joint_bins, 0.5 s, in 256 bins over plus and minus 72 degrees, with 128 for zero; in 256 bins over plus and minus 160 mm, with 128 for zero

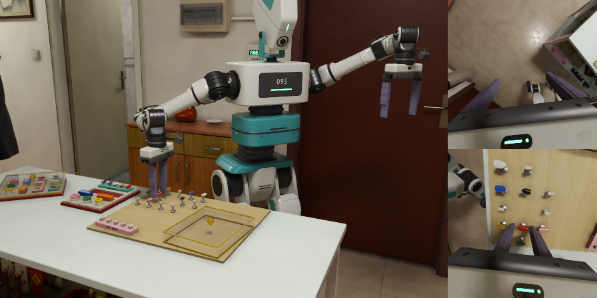R joints -47 49 55 119 66 -103 -41, 208 -535 42, 0 0 -100, 57 -82 0, 42. L joints 124 34 -111 75 -63 97 -143, 521 235 313, 0 0 -100, 0 -100 0, 128. Torso joints 358. Base. Camera 1497 -923 538, -87 43 -25, 44 90 0

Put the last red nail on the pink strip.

128 129 130 128 129 126 128 48 128 128 128 128 128 128 128 255 128 128 128 128
